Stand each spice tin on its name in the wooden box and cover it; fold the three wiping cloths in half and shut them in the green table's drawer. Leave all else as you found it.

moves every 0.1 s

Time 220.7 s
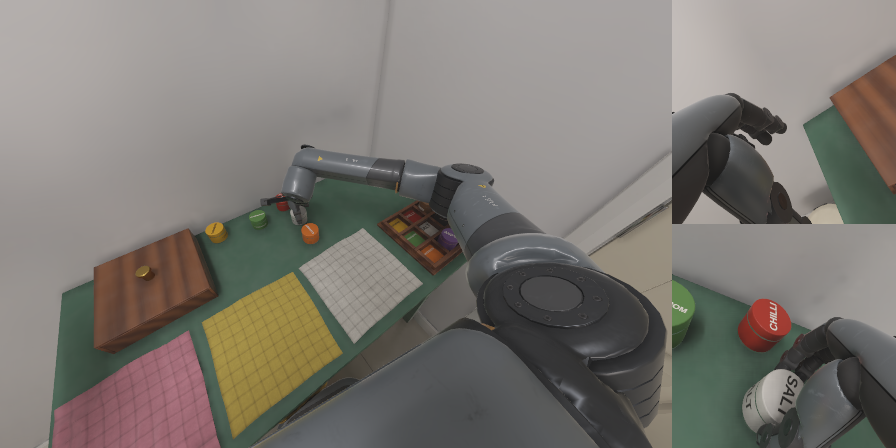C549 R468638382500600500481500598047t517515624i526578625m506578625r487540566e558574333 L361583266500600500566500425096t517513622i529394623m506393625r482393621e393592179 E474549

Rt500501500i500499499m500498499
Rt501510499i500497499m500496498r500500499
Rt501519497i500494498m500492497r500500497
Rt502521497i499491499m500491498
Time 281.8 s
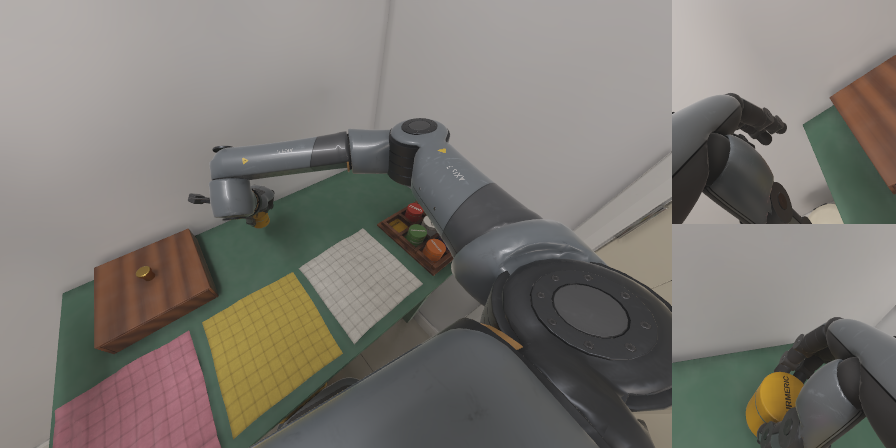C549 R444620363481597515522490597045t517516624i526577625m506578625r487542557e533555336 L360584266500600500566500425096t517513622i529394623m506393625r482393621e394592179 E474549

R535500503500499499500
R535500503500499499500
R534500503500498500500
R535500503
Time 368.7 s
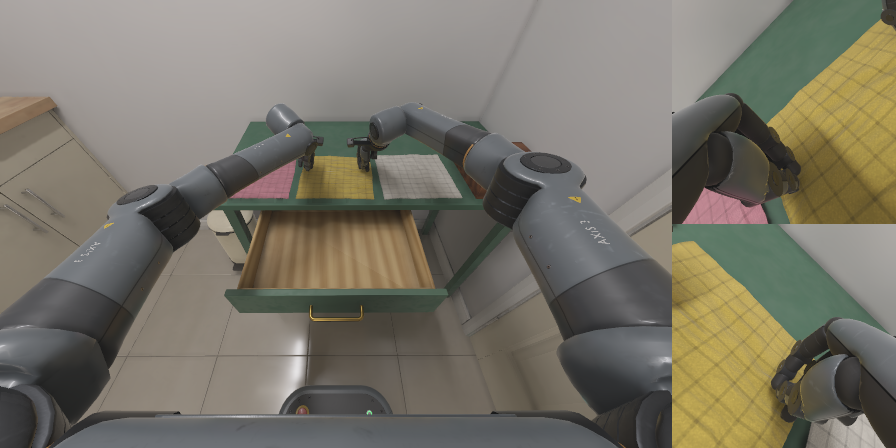C549 R523616415500600500487500599000t518556619i525563623m506540618r486543556e568556313 L473616416500600501484501401000t516459624i524447625m506449625r487449621e429569310 E500549

Rt502504497i500496499m500504500r500501498 Lt500498499i500502499m500499500
Rt501497501i500500501m500507503r500501498 Lt500496499i500503499m500501500
Rt499490503i500504501m500509504 L500500500t501495499
Rt499489503i500504501m500506502r500501500
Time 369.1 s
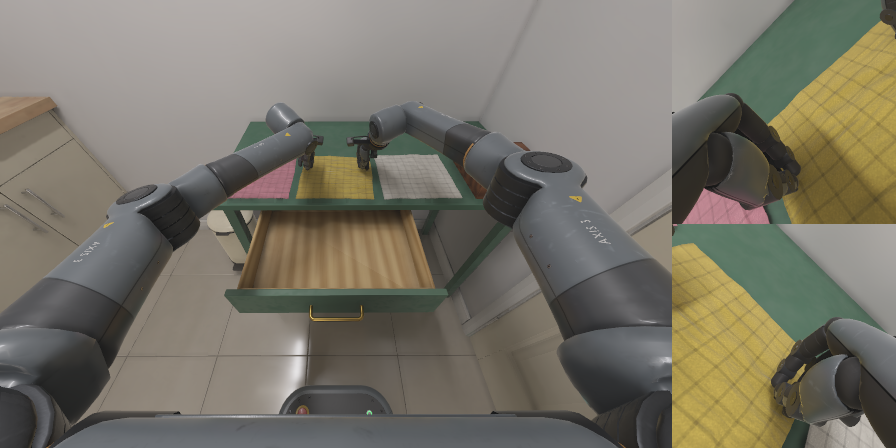C549 R523616415500600500487500599000t519553619i525565625m506545619r486543554e568556313 L473616416500600501484501401000t516458623i524448625m506448625r487449621e429569310 E500549

Rt498485505i501508502 Lt501496499
Rt498473506i502517503m500495488r500500502 Lt501497499
Rt497452504i503529501m500493470r500498504
Rt497450499i503529498m500498460r500497509 Lm500502499
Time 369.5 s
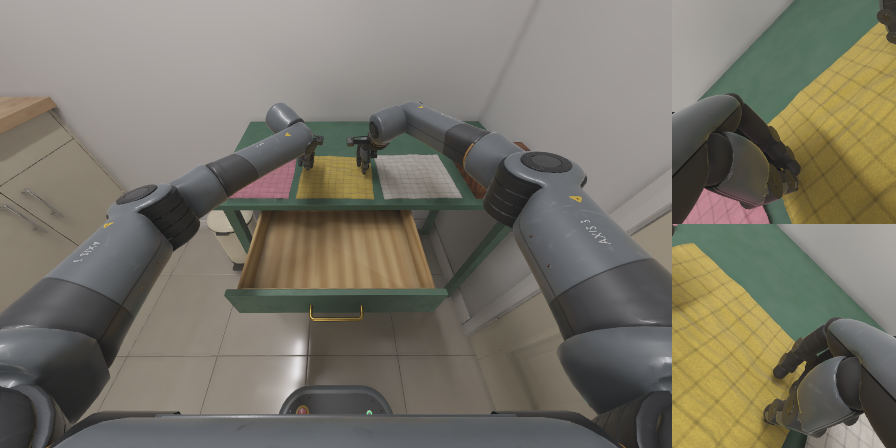C549 R523616415500600500487500599020t517526626i527584628m506541607r486543556e568556313 L473616416500600501484501401000t516458623i524447625m506448625r487449621e429568310 E500549

Rt501466497i502521496m500503468r501496508
Rt501478495i501511497r500498507
Rm500502495r500500505
Rt500494498r500501503
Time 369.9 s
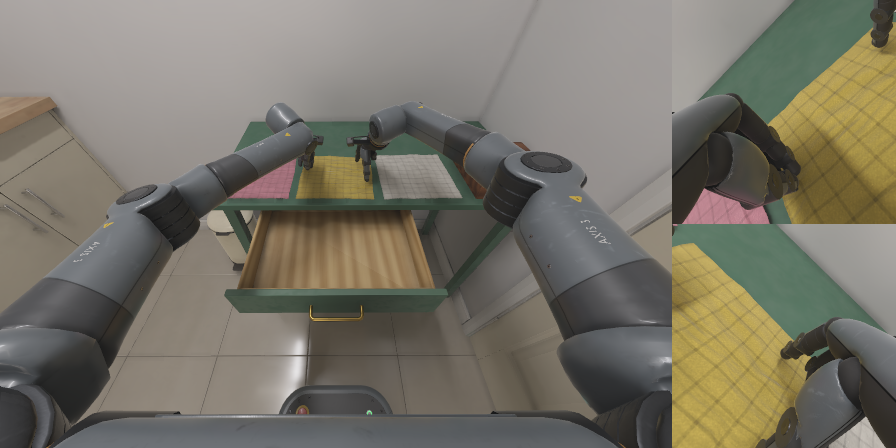C549 R523616415500600500487500599070t517488622i529605624m506544575r487539565e568556313 L473616416500600501484501401000t516458623i524448625m506449625r487449621e429569310 E500549

hold
hold
R500501499m500499500 L501502499
R500503498 L501505499t500505501i501494502m500493502r499492502
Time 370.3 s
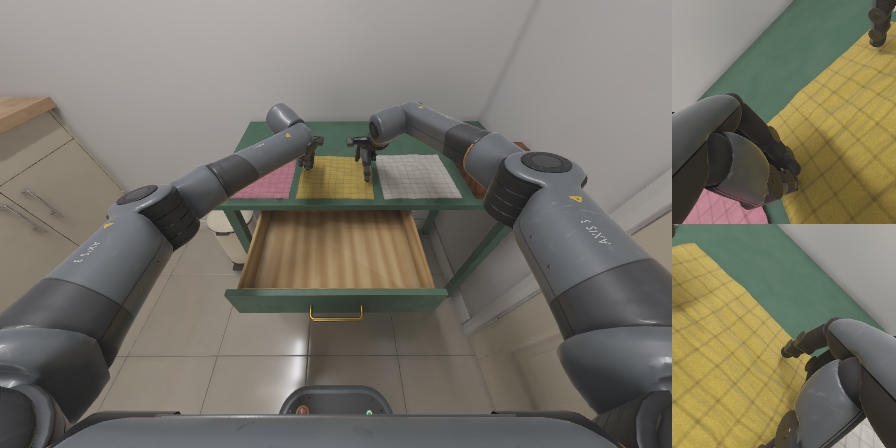C549 R523616414500600500487500599072t517487621i529606624m506544575r487540567e568556313 L473616416500600501484501401000t516458623i524447625m506449625r487449621e429569310 E500549

R500504498 L502507499t499529503i503472504m500473504r497470505
R500504499 L502507499t499548500i504456501m500453502r496457503
R500504499499500500500 L502507499499500500500t501549497i504456497m500454498r496457498
R500504498 L501507499i503470494m500470496
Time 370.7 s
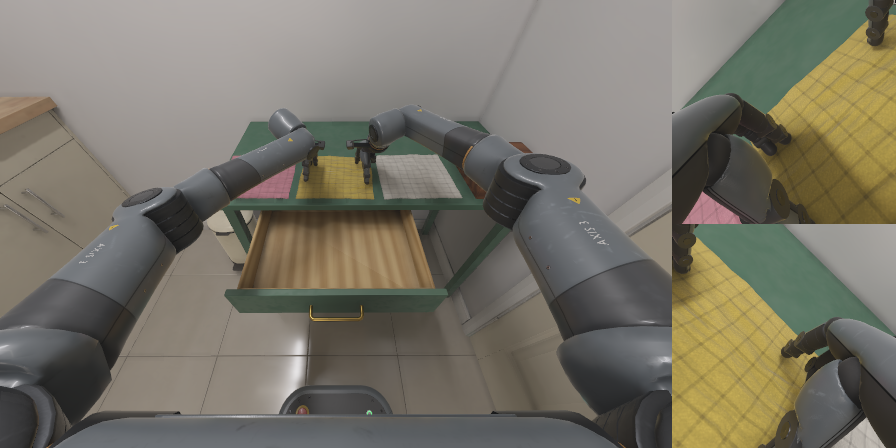C549 R523618414500600499487501599072t517487621i529606624m506544575r487540567e568557313 L474619415500600500484500401086t516505624i528403626m506402627r483404624e430570310 E500549

L501504499t502514496i501486496m500486496r499486496
Lt501504499r499493498
Lt500501500
Lm500499500
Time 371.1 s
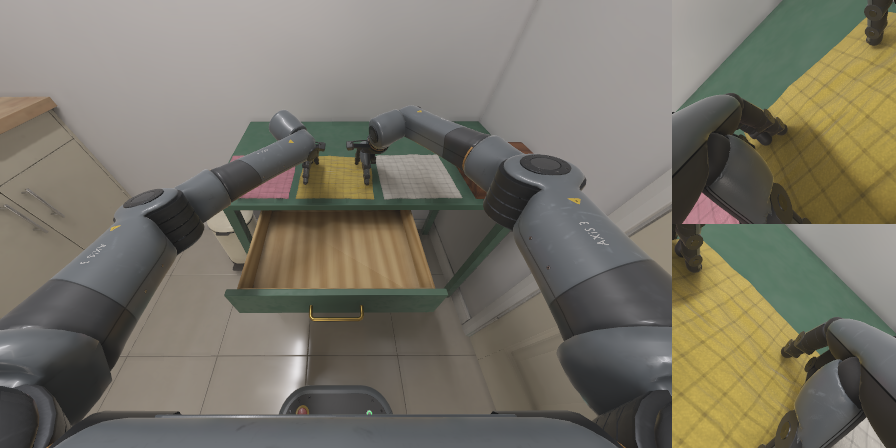C549 R523618413500600499487501599072t517487621i529606624m506544575r487540567e568557313 L474620415500600500484500401096t517513622i529396624m506393624r482393621e431570310 E500549

hold
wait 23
R500502500 L500502500
R500503500 L500503500
R500504500 L500504499
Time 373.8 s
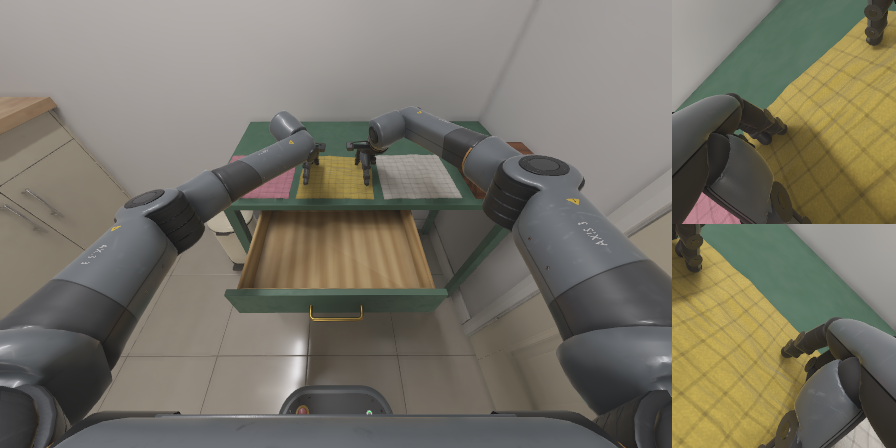C549 R523619414500600499487501599072t517487621i529606624m506544575r487540567e568557313 L474621415500600500484500401096t517513622i529396624m506393625r482393621e431571310 E500549

R500504499 L500504499
R499503499 L500503500
R500503500 L500503500
R500504500 L500504500
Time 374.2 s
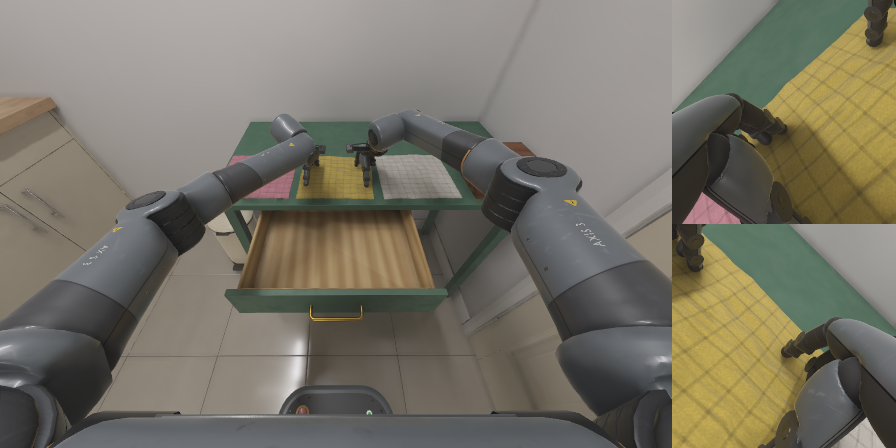C549 R523621414500600499487501599072t517487621i529606624m506544575r487540567e568558313 L474622415500600500484500401096t517513622i529396624m506393624r482393621e431571310 E500549

R500504500 L500504500
R499504500i500499500 L500504500
R499505501 L500505500
hold
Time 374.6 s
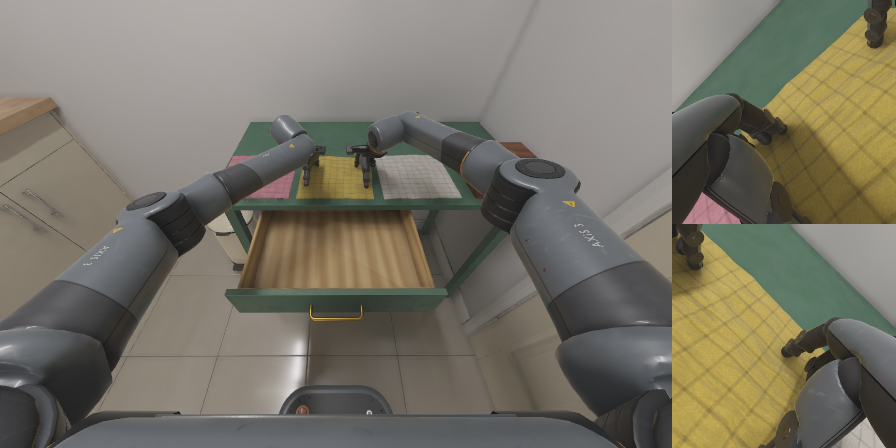C549 R522621414500600500488500599072t517486621i529606623m506544575r487540567e568559314 L474622416500600501484501401096t517513622i529396624m506393624r482393621e431572310 E500549

R500505500499500499500t500501501
Lm500499501
Ri500498501 L500506500
hold
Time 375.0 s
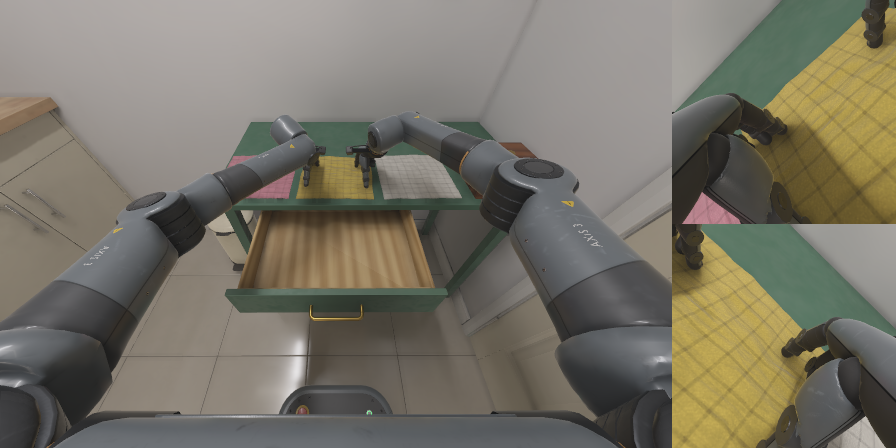C549 R523621414500600500488500599071t517487622i529606623m506544575r487540567e568559314 L474622416500600501484501401096t517513622i529396624m506393625r482393621e431572310 E500549

hold
L500506501
hold
Ri500498500
Lm500499500
